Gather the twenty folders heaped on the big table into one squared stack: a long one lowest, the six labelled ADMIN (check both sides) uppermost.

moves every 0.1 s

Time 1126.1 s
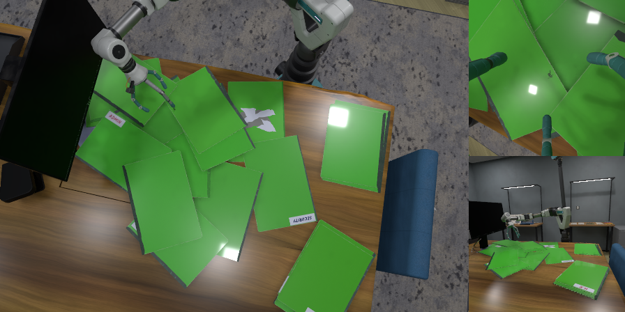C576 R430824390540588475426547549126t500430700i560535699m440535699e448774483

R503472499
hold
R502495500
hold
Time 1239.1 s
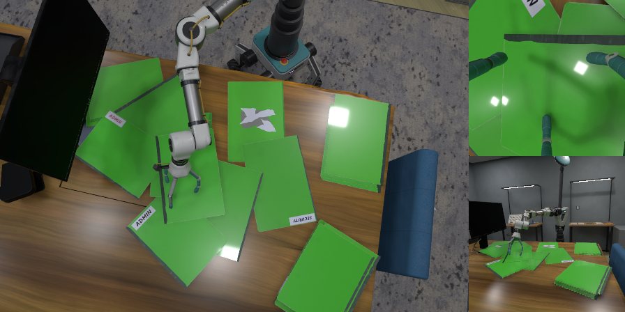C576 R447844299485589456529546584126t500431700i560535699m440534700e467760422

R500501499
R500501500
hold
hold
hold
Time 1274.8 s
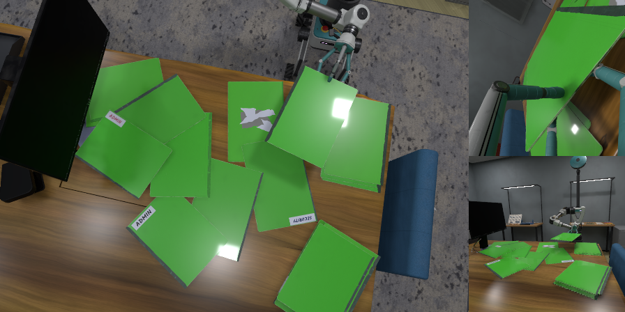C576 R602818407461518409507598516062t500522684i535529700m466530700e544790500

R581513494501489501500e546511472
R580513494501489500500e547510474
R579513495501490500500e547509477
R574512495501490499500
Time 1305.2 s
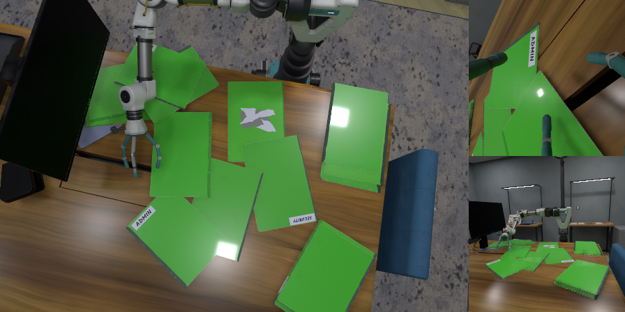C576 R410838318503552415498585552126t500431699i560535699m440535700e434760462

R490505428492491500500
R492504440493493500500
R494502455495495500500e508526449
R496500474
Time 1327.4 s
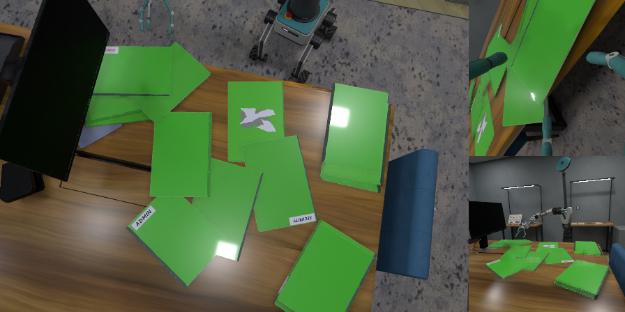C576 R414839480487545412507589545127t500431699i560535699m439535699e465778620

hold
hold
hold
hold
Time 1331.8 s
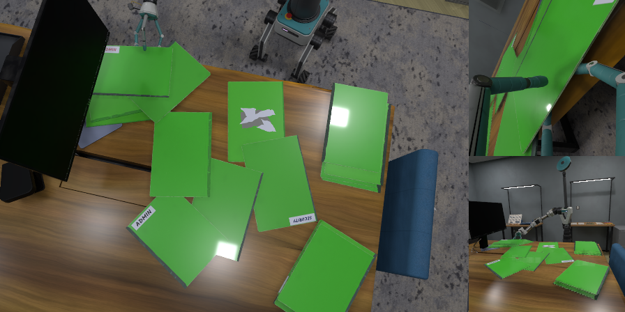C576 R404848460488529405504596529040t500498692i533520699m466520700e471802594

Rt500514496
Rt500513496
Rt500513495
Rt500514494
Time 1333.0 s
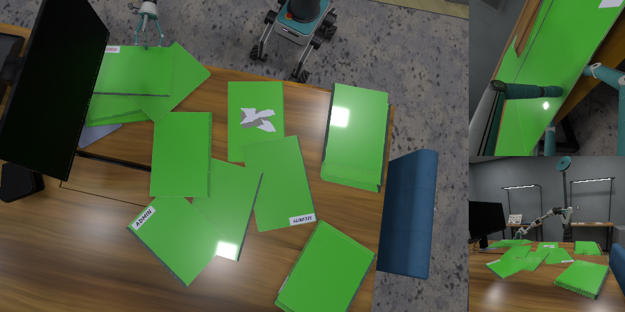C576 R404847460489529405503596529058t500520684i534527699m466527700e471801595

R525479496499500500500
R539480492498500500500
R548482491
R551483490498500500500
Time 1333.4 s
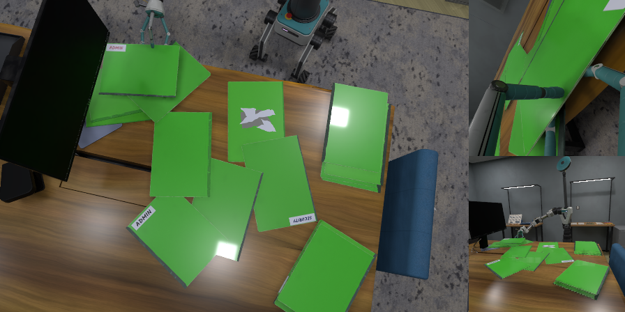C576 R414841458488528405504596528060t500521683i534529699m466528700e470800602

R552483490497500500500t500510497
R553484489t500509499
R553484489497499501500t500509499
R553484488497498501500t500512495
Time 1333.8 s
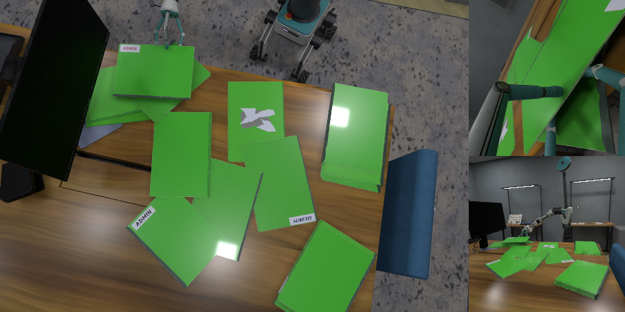C576 R431835454488526404504596526061t500521686i534530700m466528700e472803608

R554482485497495501500t500516489
R556480480497490500500t500517487
R557476473497483500500
R557475468497477500500e484469472
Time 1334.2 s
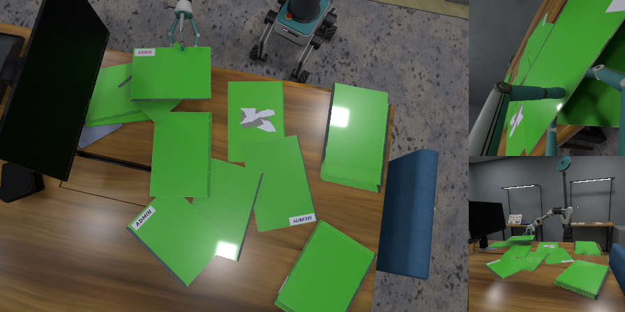C576 R450829448497523403501597523065t500524684i534532700m466531700e471802606

R557473465498474500500e483463463
R556475464498473501500
R557479463499472501500
R559487462499472500500
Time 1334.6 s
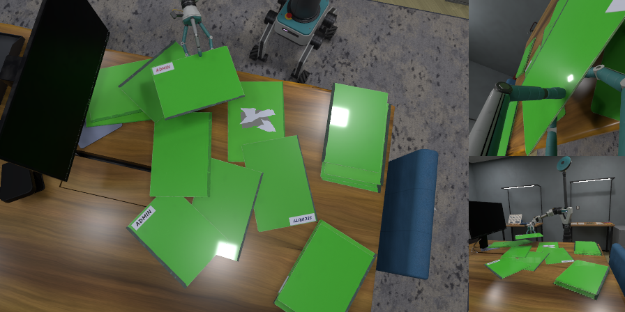C576 R471820436527521406494598520065t500524684i534532700m466531700e467792592

R560496461499471500500
R560506461499472500500e516495428
R557514462500473500500
R550516467500477500500
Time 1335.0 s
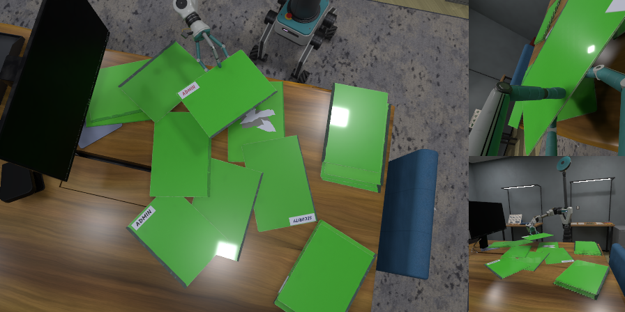C576 R493821423556520420489598517065t500524684i534532700m466531700e471790569

R540514475500482501500
R528510484499488501500
hold
R507502497500498500500
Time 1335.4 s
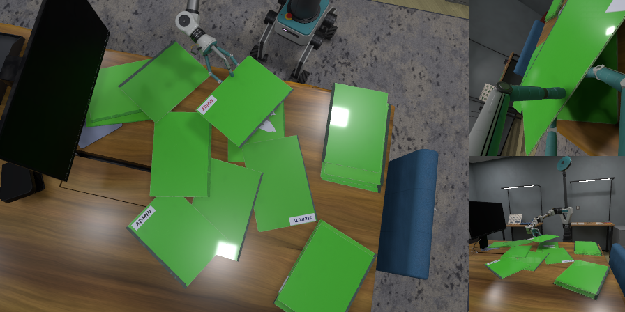C576 R504825417569520430485598514065t500524684i534532700m466531700e480791553

hold
hold
hold
B500500501
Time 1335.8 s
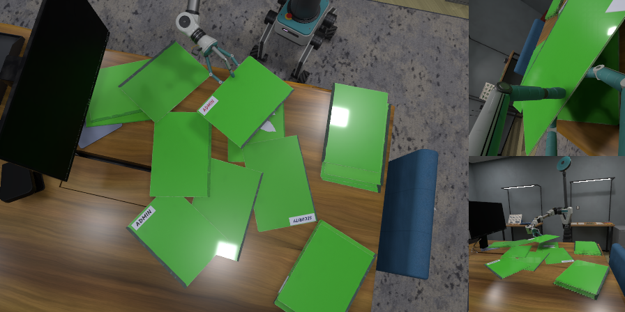C576 R505825417569521431486598515065t500524684i534532700m466531700e480791553

R501500501 B500504508
B499510522
B497517537
B496523551
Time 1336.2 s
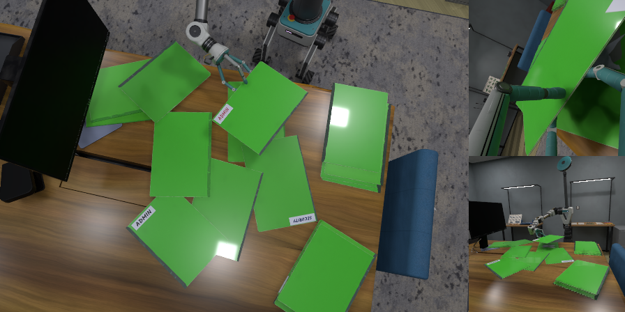C576 R523825407575520437485598513065t500524684i534532700m466531700e486791543

B496527561
B496529567
B495530569
B495529568
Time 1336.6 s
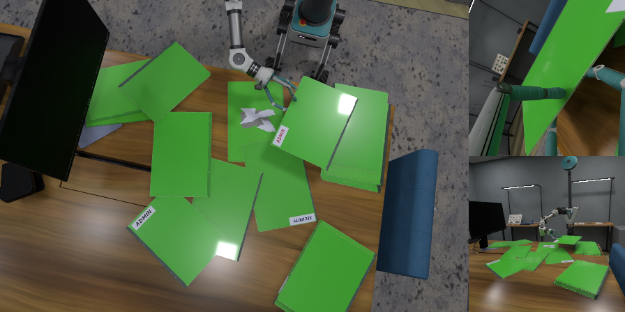C576 R576825389586521453482598510065t500524684i534532700m466531700e509791515

B495526563
B496522553
B498516541
B499510526
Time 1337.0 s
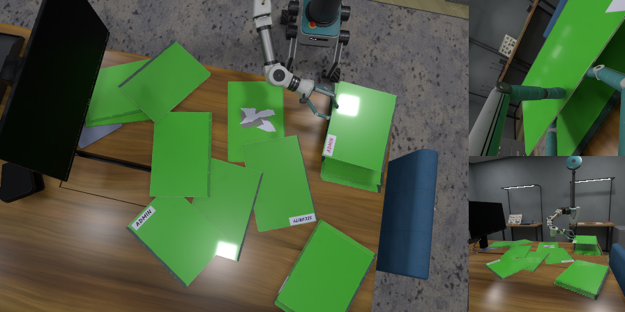C576 R614825383592521466480598507065t500524684i534532700m466531700e532791497

B499504511
hold
hold
hold
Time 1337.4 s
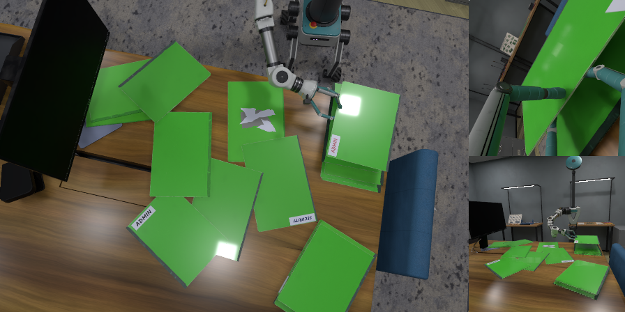C576 R615825383592520467481598507065t500524684i534532700m466531700e534791495

hold
hold
hold
hold
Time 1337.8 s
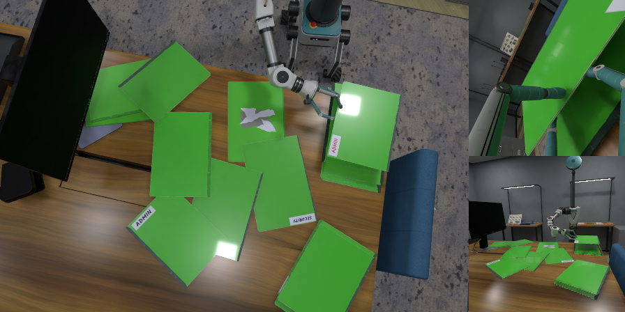C576 R616825383592521467481598507065t500524684i534532700m466531700e534791495

hold
hold
R501510506500499502500
R501522510500497504500
R500532514501496506500
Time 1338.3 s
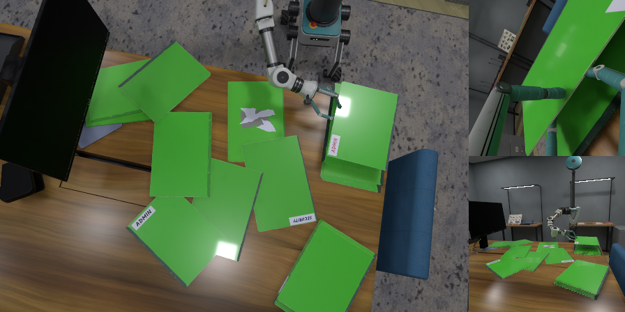C576 R615830385592523469478597507065t500524684i534532700m466531700e534791495

R500535514501496506500
R500532511500497505500
R500527507
R501516503
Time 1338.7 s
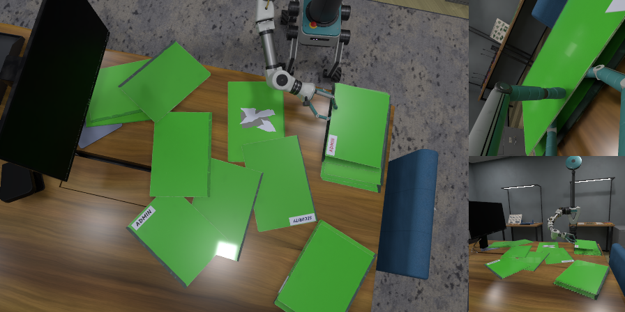C576 R615840388592528472472596506065t500524684i534532700m466531700e536794496

hold
R501502501500500500500
hold
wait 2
Rt500481510i504502500m496502500
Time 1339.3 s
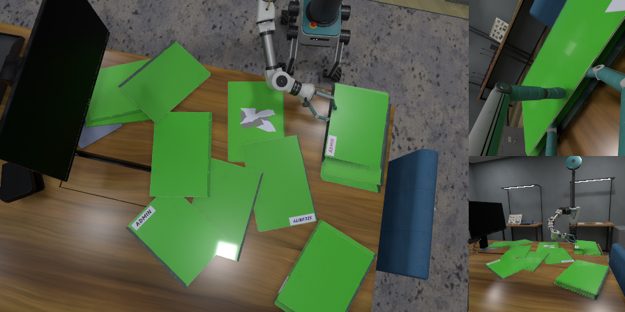C576 R615841388592528472472596507065t500524684i534532700m466531700e537795495

Rt500481511i505503500m495503500
Rt500480510i507505500m493504500
Rt500491504i502502500m497503500
Rt500502499i498499500m501499500
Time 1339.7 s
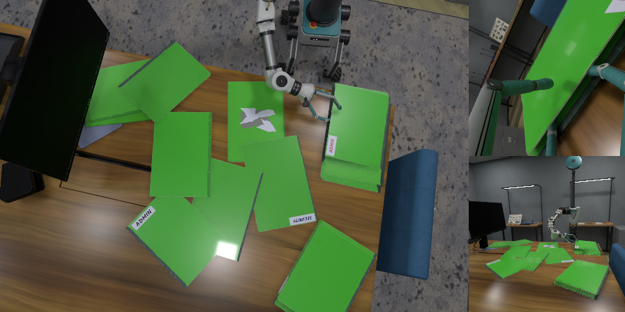C576 R615841388592528472472596506060t500503695i540536700m460534700e537795495

Rt500507498m505497500
Rt500507497i497498500m508495500
Rt500504498m504497500
Rm503497500
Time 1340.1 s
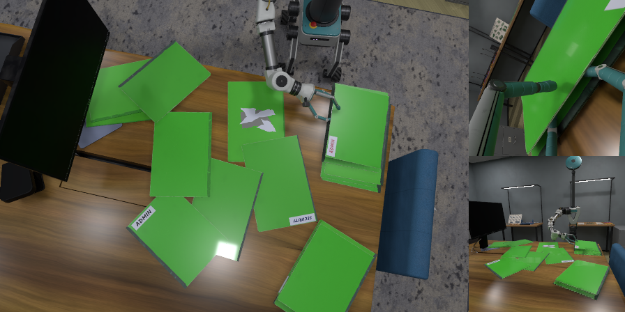C576 R615841388592528472472596506058t500510692i537534700m466531700e537795495

Rm499499500
Rm498500500
Rm496501500
Rm495501500
Rm495501500
hold
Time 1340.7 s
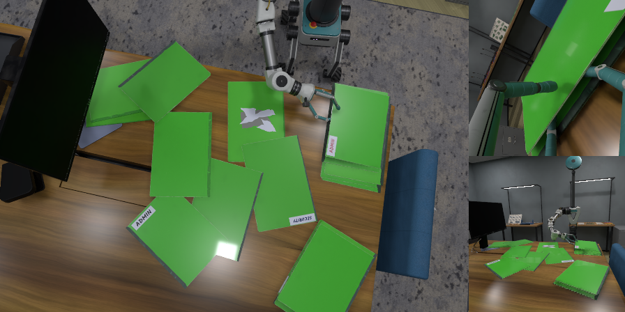C576 R615841388592528472472596506062t500511692i536534700m461533700e537795495

R502500502501500501500t500479506i489481500m514481499
R504498501504500508500t500457507i490488499m510484499
R505496500507501517500t500461506i500490499m504491499
R499494501507501520500t500464502i511502500m491502499
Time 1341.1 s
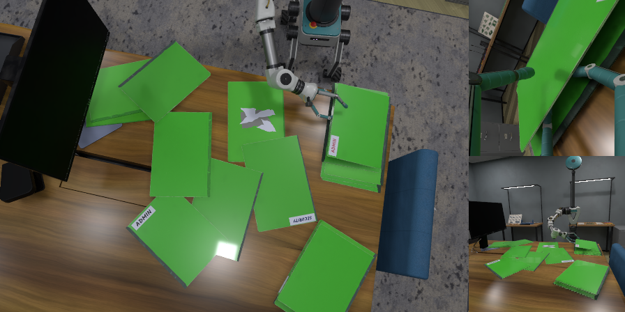C576 R616841388588539473462592511057t500470699i531520699m468519700e536791494

R490495504506501518500t500475500i516505500m483508499
R480494507505500514500t500481500i512506500m482508499
R476489508504500512500i507504500m485507499e485467500
R476472509504499511500m491504500e484458501
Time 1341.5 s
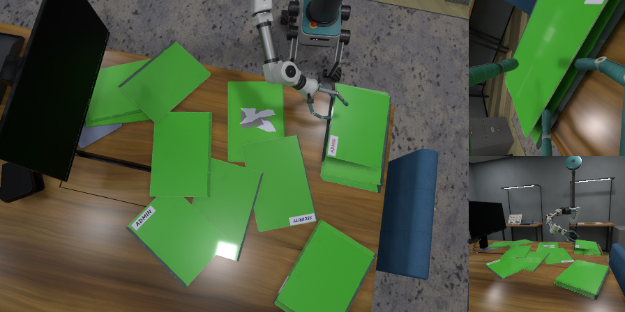C576 R609840390580555475448584516096t500447699i545526699m448529698e531780493

R475453509503500512500m497501500
R472441510503500510500m505498501
R469438512502500507500m507497501
R470448511502499504500
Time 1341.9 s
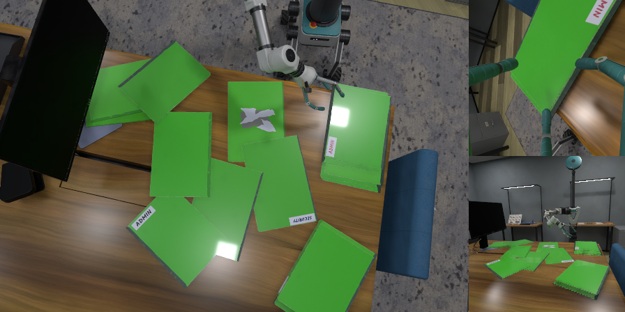C576 R599821393574563477439577519094t500447699i546526700m452527699e523763496

R475460509501499502500m503499500
R485477507
R493489504
hold
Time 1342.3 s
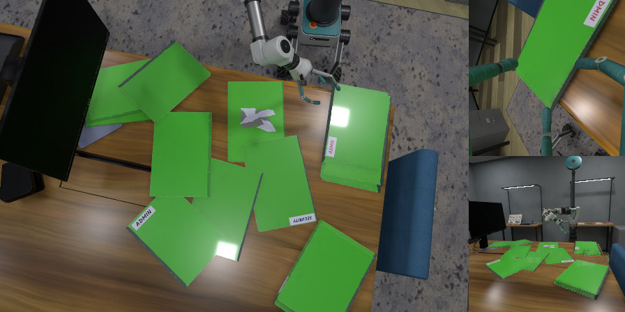C576 R593814395573564478438576519093t500447699i546526700m454527699e520757499

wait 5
R502501501
hold
hold
R501500501
hold
hold
hold
R502499499500501499500
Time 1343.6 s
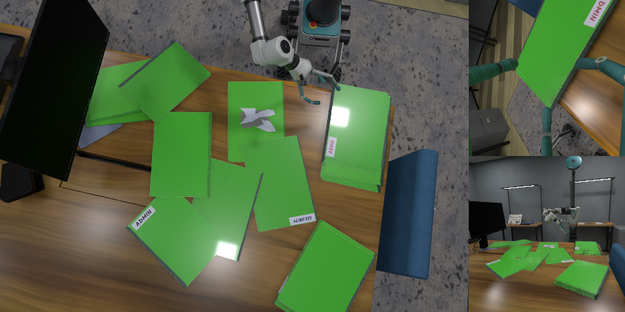C576 R593814395573564478438577519093t500447699i546526700m454527699e520757499

R504498496500503497500
R505496492499506494500
R506494488499510491500
R505491484499513488500
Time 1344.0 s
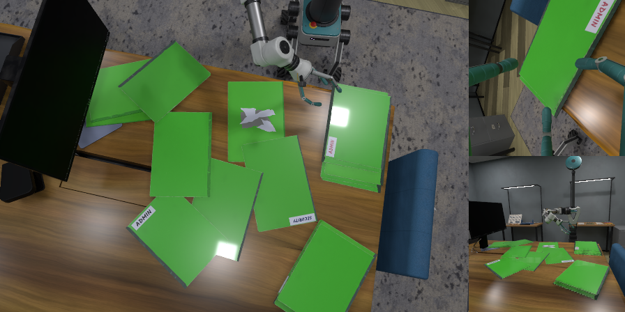C576 R595812392575560473444580522093t500447699i546526700m454527699e519759499

R503488480499516485500
R499484475499520482500e493525508
R492481472500523479500e492531510
R481479469501527477500e490533514
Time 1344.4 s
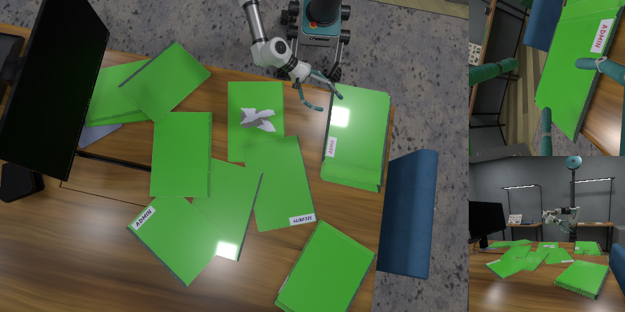C576 R595806383578545457466589531093t500447699i546526700m454527699e517766502

R469477467502530474500e489534517
R456476467503533472500e488534520
R440477468504535470500
R424479472504538468500
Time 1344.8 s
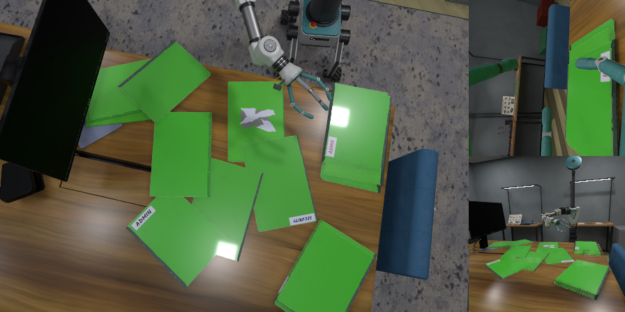C576 R581797369568524431508591540093t500447699i546526700m454527699e513777508

R409483478505540468500
R397487486505541468500
R388491495505541469500
R382497506505541471500
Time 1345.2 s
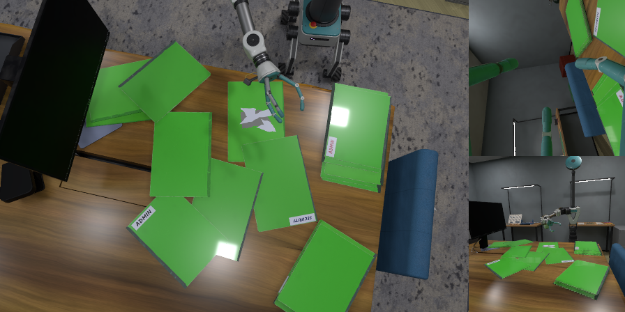C576 R545790361536509407557577530093t500447699i546526700m454527699e508787519

R377501516505541475500e493530532
R370505527506542480500e494526530
R366509537509543488500e495520525
R365512544514541497500e496510517
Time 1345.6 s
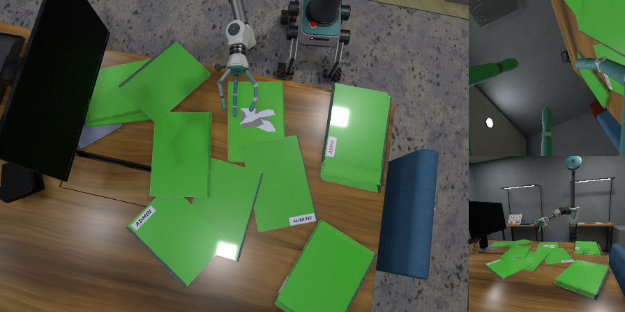C576 R499792367492513401582557501093t500447699i546526700m454527699e505796530

R372514548521537506500e497501507
R388516549528529511500e498493498
R407517549533521513500e499488491
R426517548535513512500e499484488
